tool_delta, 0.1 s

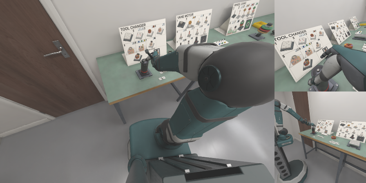R 65 458 570, -60 63 49, 63 0 77, 57, tips 15 -2 125, 15 96 126, 6 43 74. Base. Camera 1483, 0 85 52, 100 0 0

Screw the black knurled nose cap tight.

R504500497500500500501t500499500i500501500m500500501 B500500500
